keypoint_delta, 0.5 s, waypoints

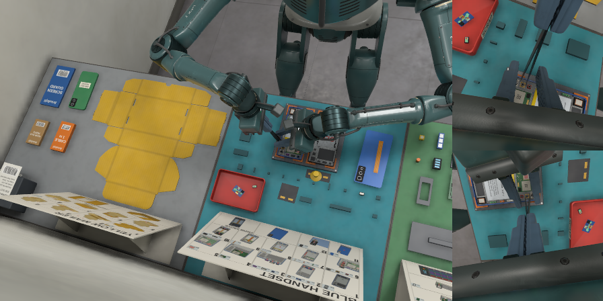R -95 1001 432, 25 97 -5, -17 -1 -99, 1. L -67 1081 426, -70 71 11, 16 1 99, 26. Base. Camera 1178, -19 92 34, 98 20 0

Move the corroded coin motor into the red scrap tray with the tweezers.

R559506576501499491499500501 L556506561510500521499501523 B500500500
